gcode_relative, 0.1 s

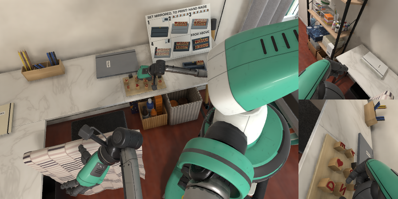R 569 -237 46, 13 -39 -91, 94 34 -1, 17, tips 15 24 124, 15 70 125, 6 44 74, -10 40 66, -22 39 60. L 410 394 378, 80 6 -60, 23 -95 22, 96, tips 15 12 123, 21 -106 124, 4 -106 125, -13 -107 122, -28 -104 102. Base. Camera 91 424 981, 33 -47 -81, -86 -51 -5

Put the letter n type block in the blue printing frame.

T1 G91 G1 X0.4 Y-0.5 Z-3.6 A0.0 B0.0 C0.0 S17.5
